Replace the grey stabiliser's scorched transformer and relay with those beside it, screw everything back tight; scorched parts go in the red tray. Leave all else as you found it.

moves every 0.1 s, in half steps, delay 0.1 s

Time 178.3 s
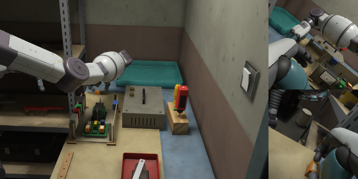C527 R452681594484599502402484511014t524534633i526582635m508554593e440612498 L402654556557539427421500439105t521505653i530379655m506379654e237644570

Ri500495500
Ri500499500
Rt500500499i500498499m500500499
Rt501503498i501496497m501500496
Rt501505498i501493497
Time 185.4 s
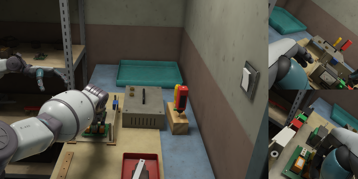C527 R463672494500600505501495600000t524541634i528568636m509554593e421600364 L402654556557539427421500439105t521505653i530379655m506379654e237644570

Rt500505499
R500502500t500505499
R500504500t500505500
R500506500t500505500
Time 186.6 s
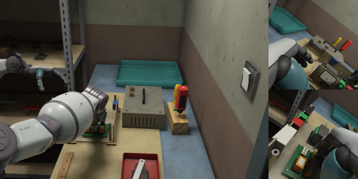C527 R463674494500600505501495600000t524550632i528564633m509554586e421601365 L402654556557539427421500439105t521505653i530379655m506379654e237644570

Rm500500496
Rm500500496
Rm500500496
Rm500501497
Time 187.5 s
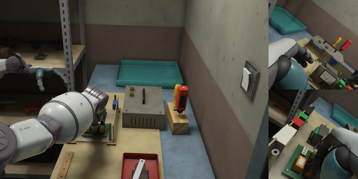C527 R463674494500600505501495600000t524549632i528564633m509556579e421601365 L402654556557539427421500439105t521505653i530379655m506379654e237644570

hold
hold
R499528497
R501532498
R501534498
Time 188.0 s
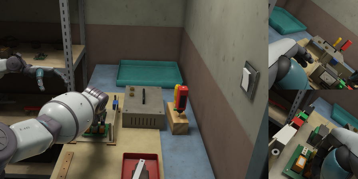C527 R463674494500600505501495600000t524549632i528564633m509556579e421601365 L402654556557539427421500439105t521505653i530379655m506379654e237644570

hold
R499534497
hold
Rt503519491
hold
R501532498
R501524498
R499516497
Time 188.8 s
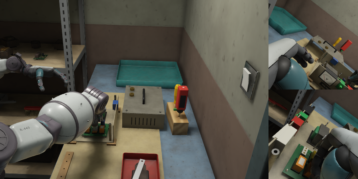C527 R463674494500600505501495600000t524549631i528563633m509556579e421601365 L402654556557539427421500439105t521505653i530379655m506379654e237644570

R499506497
R500496500
R500482500
R500466500t504518489
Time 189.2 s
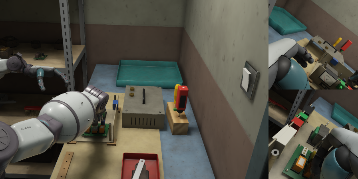C527 R463673494500600505501495600000t524550633i528564634m509556579e421601364 L403653556557539427421500439105t521505653i530379655m506379654e237645570

R499444497
R502430492500502500500
R519436469500518500500t502511493i502491494m500499503
R534458446499532502500t501497499i499505499m500500507
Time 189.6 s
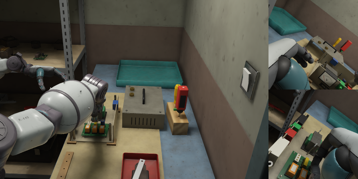C527 R464660493501600505504495600000t524550633i528564634m509556579e423594362 L403653556557539427421500439105t521505653i530379655m506379654e237645570

R541480429499540502500t500486502i498516501m500497511
R547496423500544500500t500485501i498517502m500499507
R546504425500544500500m500500503e507368470
R545504431500542500500m500501504e525352491
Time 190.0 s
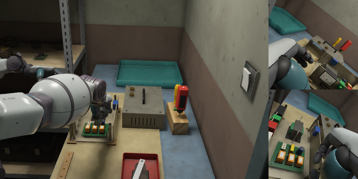C527 R473656478501600504534495594008t524538633i526579635m509553589e422572352 L403653556557539427421500439105t521505653i530379655m506379654e237644570

R543502435500540500500e528358506
R545502431500542500500e520386509
R546502425499544502500t501501500i500499499e504420505 Le500500500
R549502420499546502500
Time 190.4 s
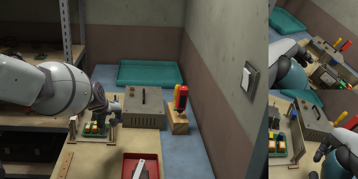C527 R483656463503600504561495579013t524535633i526581636m509554592e427543352 L403653556557539427421500439105t521505653i530379655m506379654e237644570

R553504413500552500500t500501500
R559500409500556500500
R561502406499558502500
R561502406497558501500
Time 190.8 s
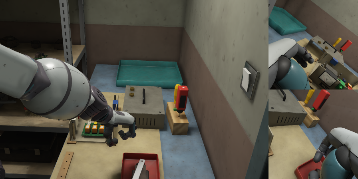C527 R495656443503600503587496550011t524536633i526581635m509554592e425532351 L403653556557539427421500439105t521505653i530379655m506379654e237644570

R561502406497556501500
R558504411498554499500
R550512425498548499500
R534520446497536501500
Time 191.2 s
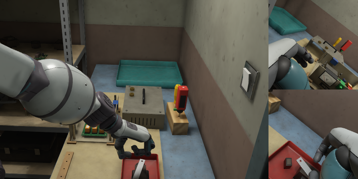C527 R508656424504600502599496512011t524536633i526581635m509554592e423530350 L403653556557539427421500439105t521505653i530379655m506379654e237644570

R518528471497520501500
R508530490
R500520500
hold
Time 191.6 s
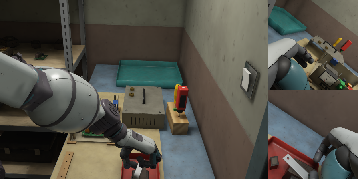C527 R512662418503600500600497499011t524536633i526581635m509554592e424535350 L403654556557539427421500439105t521505653i530379655m506379654e237644570

hold
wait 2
R500502500
L498502499
L496502498
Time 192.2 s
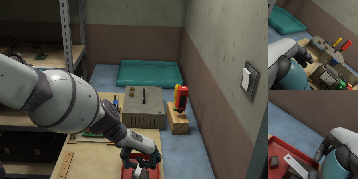C527 R511662418504600500600496499011t524536633i526581635m509554592e424536350 L403654556557539427421500439105t521505653i530379655m506379654e237644570

L496502498
hold
hold
hold
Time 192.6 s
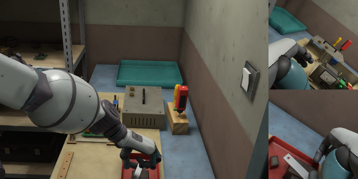C527 R511662418504600500600496499011t524536633i526581635m509554592e424536350 L402654556557539427421500439105t521505653i530379655m506379654e237644570

R498508508500510500500
R496516516500520500500
R495522522500530500500
R494524524500534500500
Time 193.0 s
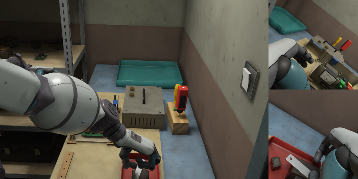C527 R511664420504600500599496489011t524536633i526581635m509554592e424540350 L402654556557539427421500439105t521505653i530379655m506379654e237644570

R494522519500524500500
R498518512500512500500
R500516504498506499500
R499516502
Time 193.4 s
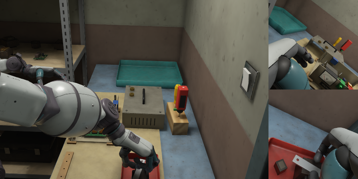C527 R510668423503600500596497474011t524536633i526581635m509554592e426551351 L402654556557539427421500439105t521505653i530379655m506379654e237644570

R498510499
hold
Ri500500501
R500504500i500499501
Rt500503501i500496501
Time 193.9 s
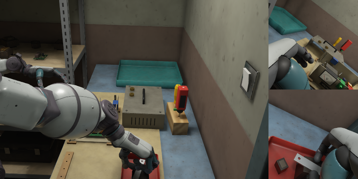C527 R510669424504600499596496473011t524536633i526580635m509554592e426554351 L402654556557539427421500439105t521505653i530379655m506379654e237644570

Rt500504500
Ri500495500
Rt500503500i500495500
hold
Rt500499500i500499500
